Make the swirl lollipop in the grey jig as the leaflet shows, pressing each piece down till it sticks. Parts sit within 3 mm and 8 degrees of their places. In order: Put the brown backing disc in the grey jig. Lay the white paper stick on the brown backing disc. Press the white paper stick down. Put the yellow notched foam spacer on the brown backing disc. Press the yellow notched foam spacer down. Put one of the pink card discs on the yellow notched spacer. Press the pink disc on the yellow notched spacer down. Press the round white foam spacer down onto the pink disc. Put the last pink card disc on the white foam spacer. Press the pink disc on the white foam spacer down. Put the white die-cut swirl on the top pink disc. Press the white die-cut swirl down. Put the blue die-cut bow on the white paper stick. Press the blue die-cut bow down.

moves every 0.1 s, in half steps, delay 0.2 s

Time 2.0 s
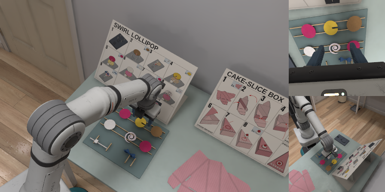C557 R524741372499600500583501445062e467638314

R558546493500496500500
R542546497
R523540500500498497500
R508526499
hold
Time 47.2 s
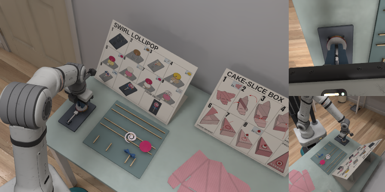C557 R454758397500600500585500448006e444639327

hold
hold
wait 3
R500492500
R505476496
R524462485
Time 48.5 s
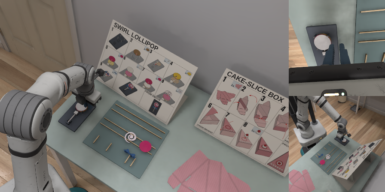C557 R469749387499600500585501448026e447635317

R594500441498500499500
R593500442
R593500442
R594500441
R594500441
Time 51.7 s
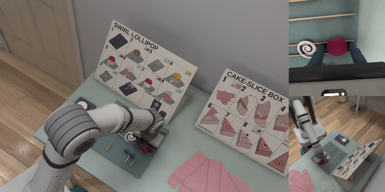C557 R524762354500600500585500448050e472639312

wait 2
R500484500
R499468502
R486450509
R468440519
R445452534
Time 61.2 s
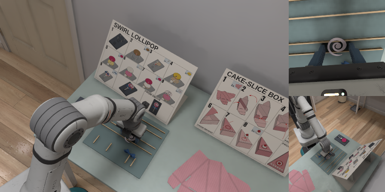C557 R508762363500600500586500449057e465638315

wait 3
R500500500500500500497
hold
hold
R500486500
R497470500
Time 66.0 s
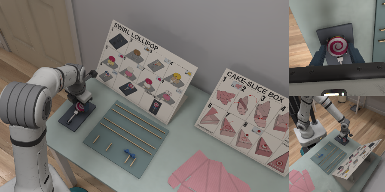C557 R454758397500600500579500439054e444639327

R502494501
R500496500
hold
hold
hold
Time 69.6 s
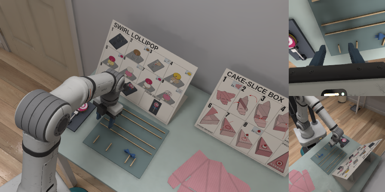C557 R485749370483595475578497438054e458638320

R575502434480500510500
R566506442482500507500
R557510450485500506500
R550518457488500506500
R543528462488502506500
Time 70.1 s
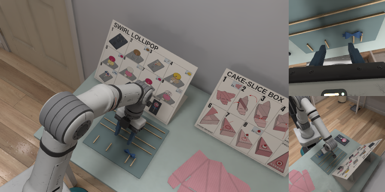C557 R504751353474588459578494438054e470642321

R526532475
R513528490494500501500
R504516495
hold
hold
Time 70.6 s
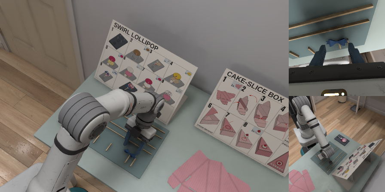C557 R509757348472585455578493438054e477646325

hold
R497508498
R495516494
R494518491
R494514491
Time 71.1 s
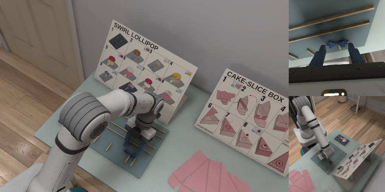C557 R509759347472585455578492438054e478647325

R495510494
R496508495
hold
hold
R500500500502500501488
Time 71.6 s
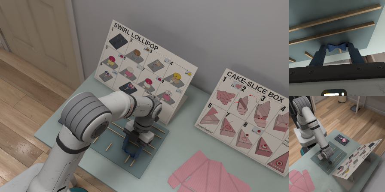C557 R508762346472585455578492438054e478647325

hold
hold
hold
R500500500500500500497
hold
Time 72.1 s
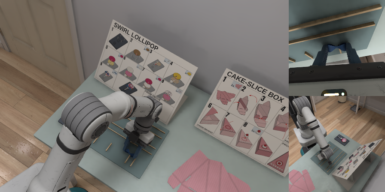C557 R508762346472585455578493438043e478647325

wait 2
R500486500
R497470500
R487452508502500497500
R474444518505498496500
R456454532511496496500
R439472544515496494500
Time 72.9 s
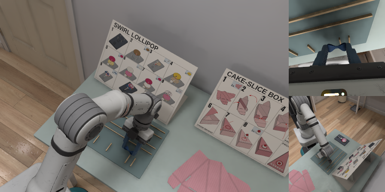C557 R505753348473586457578493438043e472643321

R428486553519496492500
R422494557519494492500
R420498560520494493500
R417500560522494491500
R418500559520494490500
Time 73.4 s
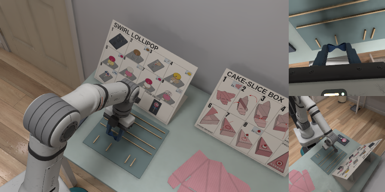C557 R486749362482594470581497441043e458637317

R418498559520494490500
R420500560522494491500
R420500560522494491500
R426502555519494492500
R433504550516496492500
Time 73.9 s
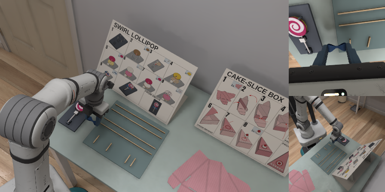C557 R464749377493599487584499446043e447634314

R440508543515496494500
R450512537512496494500
R465518526508498496500
R478520516507498498500
R490514507
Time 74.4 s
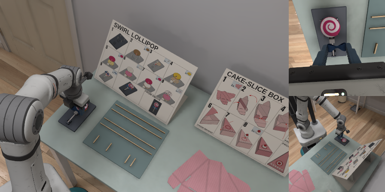C557 R449752388500600499586500449043e442635317

hold
hold
hold
R503506500
R503512500
R500514500
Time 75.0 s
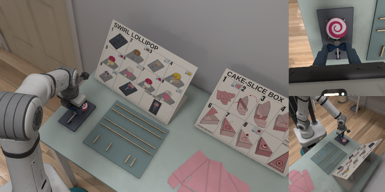C557 R449753389500600500586500450043e442635318

R500514500
R500512500
R500510500
hold
R498502499500500500508
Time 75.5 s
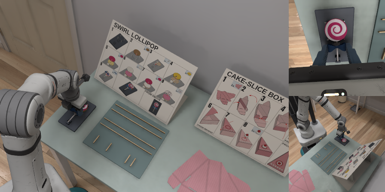C557 R449757389500600500586500450043e442636320

hold
hold
hold
hold
hold
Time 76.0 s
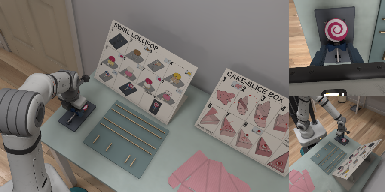C557 R449758389500600500586500450051e442636321

R500492500
R500486500
R500488500
R502494501
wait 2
R498500499500500500471
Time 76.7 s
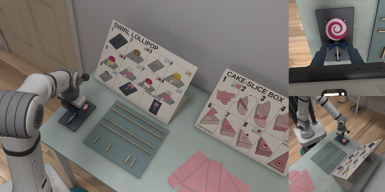C557 R449755389500600500586500450051e442636319

hold
hold
hold
hold
hold
hold
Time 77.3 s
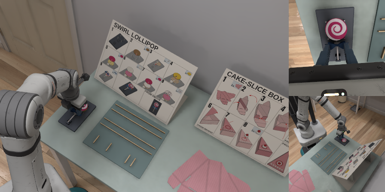C557 R449755389500600500586500450022e442636319

R500504500
R500506500
R500508500
R500508500
R501508498
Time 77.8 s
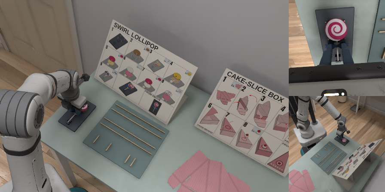C557 R449756389500600500586500450022e442636320

R501510498
hold
hold
R500510500
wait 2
R500498500
R501482498
R500456500
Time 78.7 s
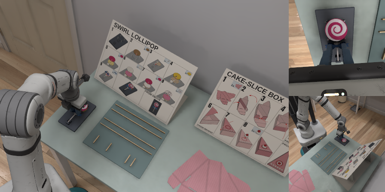C557 R449756389500600500586500450022e442636320

R500434497500500500540
R499420492500500500540
R498414483500500500540
R496414479500500500540
R495422476500500500540
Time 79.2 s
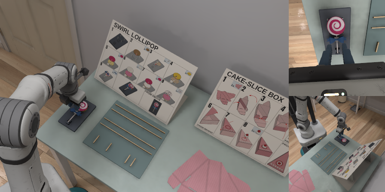C557 R449739387500600501586500450037e441632308

R497442480500500500540
R498464486498500499540
R498484496497500500540
R498496499499500502537
hold
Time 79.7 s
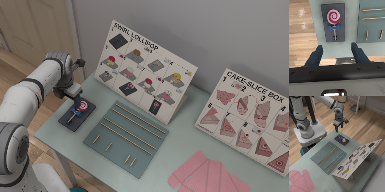C557 R448726382500600500586500450078e440630298

hold
hold
hold
hold
hold
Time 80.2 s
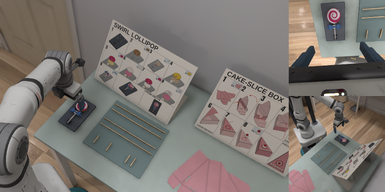C557 R448726382500600500586500450110e440630298

hold
hold
hold
hold
hold
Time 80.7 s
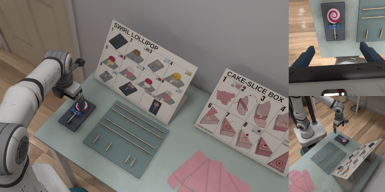C557 R448726382500600500586500450110e440630298

hold
hold
hold
hold
hold
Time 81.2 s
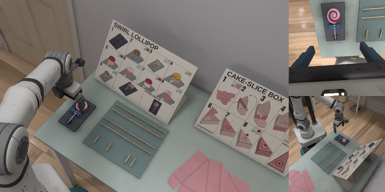C557 R448726382500600500586500450110e440630298

done
